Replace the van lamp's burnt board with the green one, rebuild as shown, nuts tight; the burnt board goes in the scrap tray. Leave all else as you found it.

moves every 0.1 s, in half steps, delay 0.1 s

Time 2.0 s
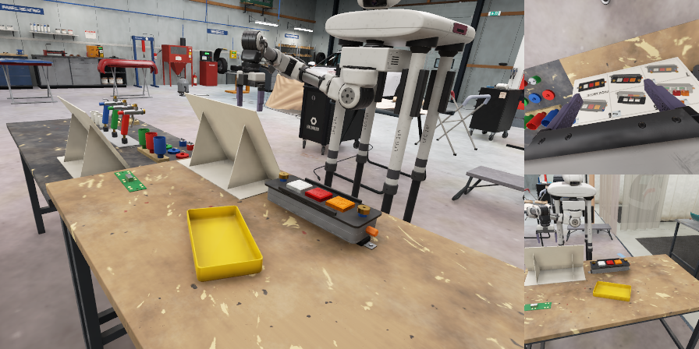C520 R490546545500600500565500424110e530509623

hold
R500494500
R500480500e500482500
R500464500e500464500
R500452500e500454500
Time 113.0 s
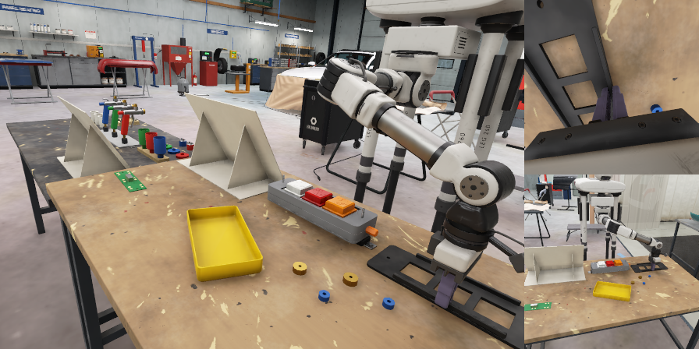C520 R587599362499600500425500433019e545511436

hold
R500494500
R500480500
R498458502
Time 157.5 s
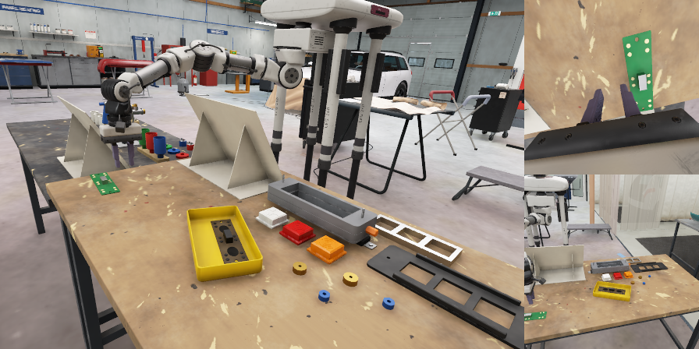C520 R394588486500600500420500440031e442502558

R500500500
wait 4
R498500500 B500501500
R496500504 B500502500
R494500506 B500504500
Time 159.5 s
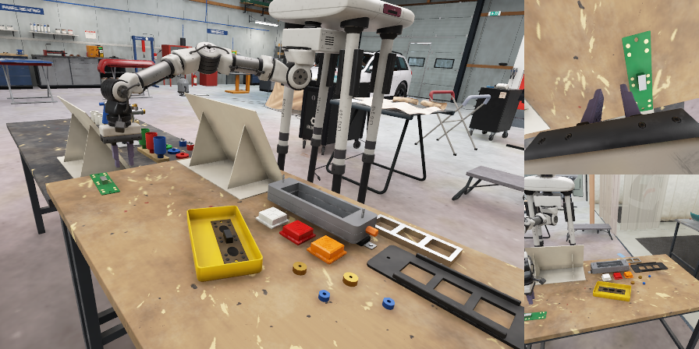C520 R394588486500600500420500440031e450504552

R477500523 B499517500
R477500525 B500517500
R477500525 B500517500
R477500525 B500517500
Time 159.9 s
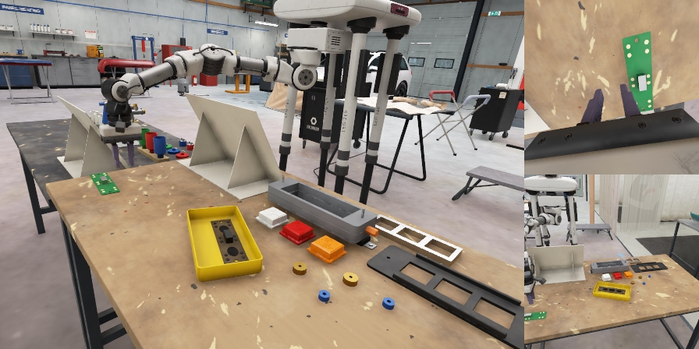C520 R394588486500600500420500440031e454506549

R479500523 B499516500
R479500523 B499515500
R479502523 B500515500
R481500521 B500514500
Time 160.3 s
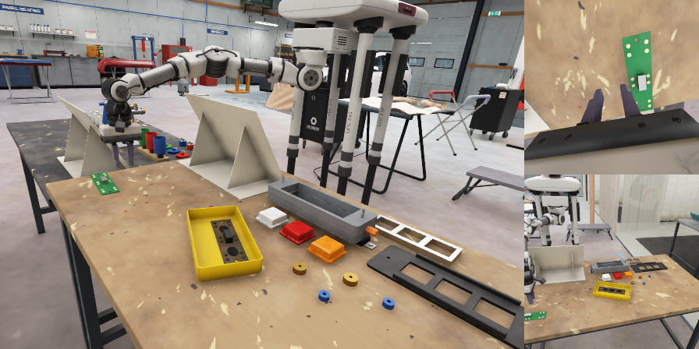C520 R394588486500600500420500440031e458507546

R483500519 B500513500
R485500517 B500512500
R485498517 B500511500
R487500513 B499510500
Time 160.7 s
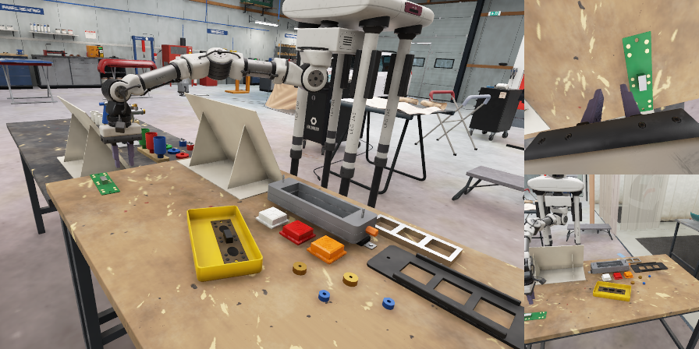C520 R394588486500600500420500440031e461509542

R489500513 B499509500
R493500510 B500507500
R494500508 B500505500
R494502504 B500504500
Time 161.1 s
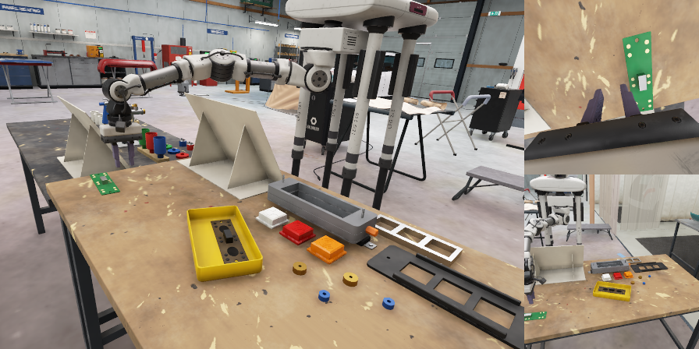C520 R394588486500600500420500440031e463509541

hold
R500500500
hold
hold
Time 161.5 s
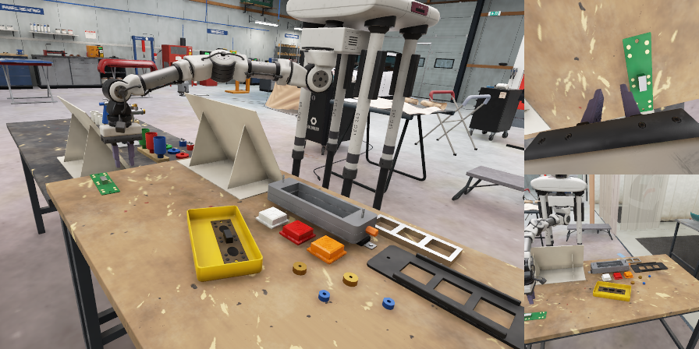C520 R394588485500600500420500440031e464510540

hold
hold
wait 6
R502500500 B500499500
R504500498 B501498500
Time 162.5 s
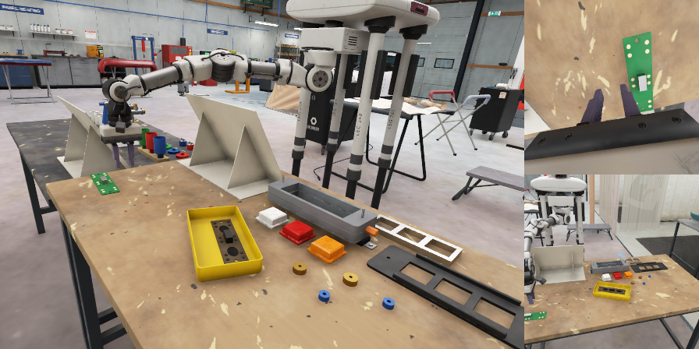C520 R394588486500600500420500440031e463509540

R506500496 B501496500
R510500493 B502495500
R512500493 B502494500
R514500493 B502493500
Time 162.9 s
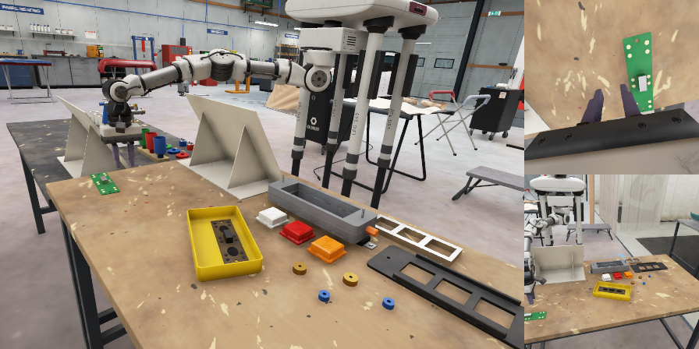C520 R394588485500600500420500440031e462508542

R516500491 B503491500
R517498489 B503490500
R519500487 B504489500
R523502487 B504488500
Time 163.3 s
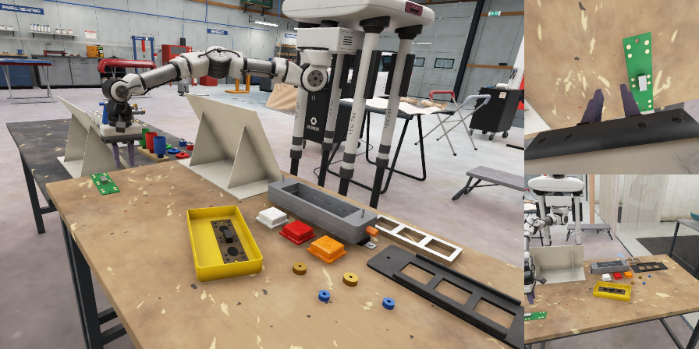C520 R394588485500600500420500440031e458506546

R523500487 B504487500
R523500485 B504487500
R525498485 B505486500
R529500482 B505485500
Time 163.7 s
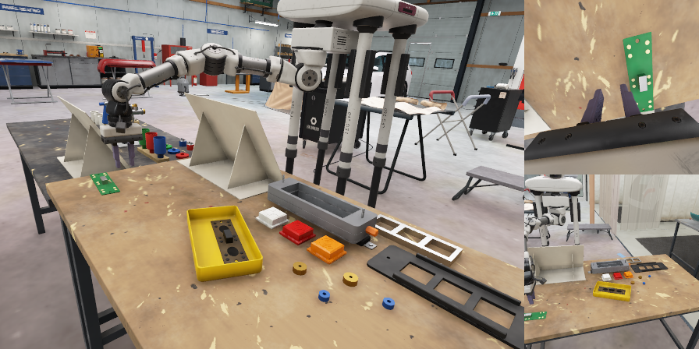C520 R394588485500600500420500440031e453503549

R529502482 B505484501
R529500482 B505484501
R529498482 B505484500
R529500482 B505484500
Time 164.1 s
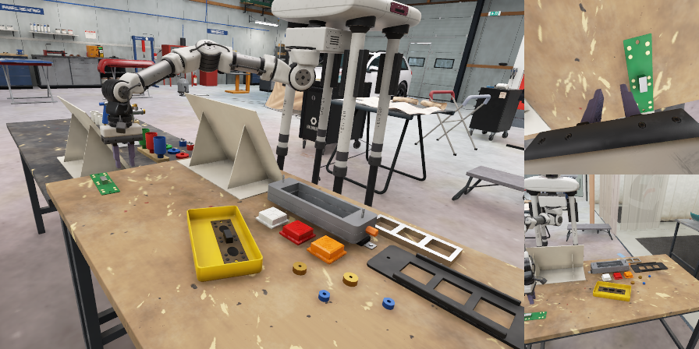C520 R395588485500600500420500440031e447501553

R529500482 B506484500
R529500482 B506484500
R529500480 B505484500
R531500482 B505484500
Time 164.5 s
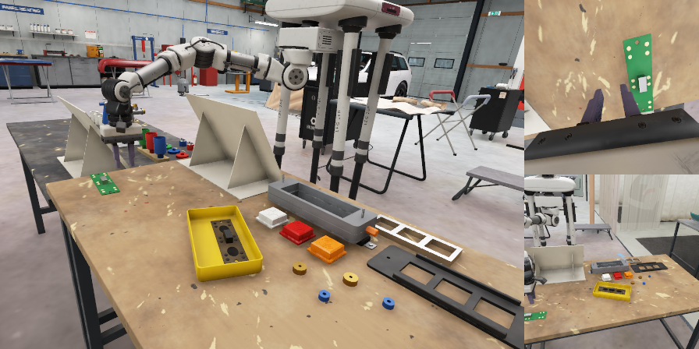C520 R394588485500600500420500440031e442499556

R529498482 B505484500
R527500485 B505485500
R525502485 B505486500
R525500485 B504487500
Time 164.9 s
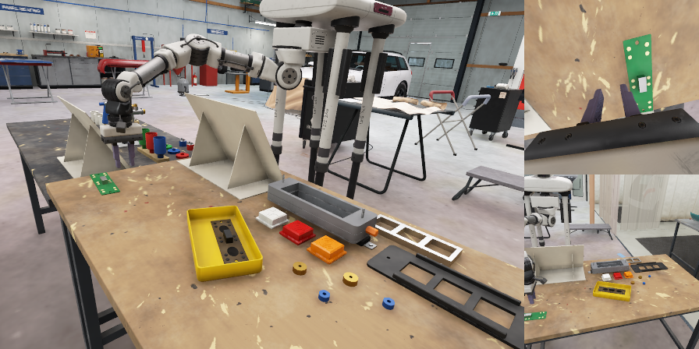C520 R395588485500600500420500440031e436497559

R523498485 B504487500
R521498487 B504488500
R519500489e505486490 B504489500
R519502489e506488492 B503490500
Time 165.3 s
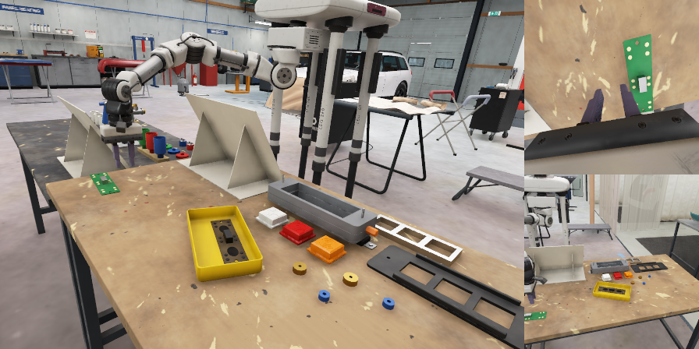C520 R395588485500600500420500440031e432495560

R517500489 B503491501
R512500493 B502493500
R510500493 B502494500
R510500495 B502495500
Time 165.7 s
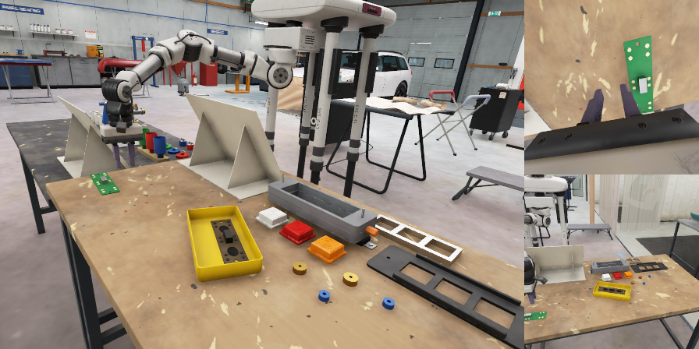C520 R395588485500600500420500440031e430494561

B501496500
R502500498
hold
hold
